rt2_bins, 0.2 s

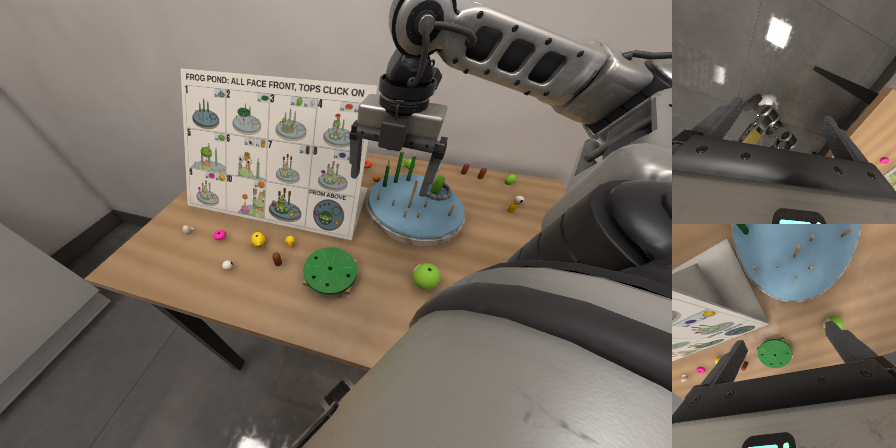R 304 -334 163, 1 -1 -100, -90 -44 0, 110. L 380 310 133, 0 0 -100, 70 -71 0, 110. Base. Head -40 47. Camera 102 -51 404, 53 -44 -73, -64 -77 0

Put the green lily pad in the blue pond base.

0 127 163 104 128 128 136 0 128 128 128 128 128 128 0 128 128 128 128 128
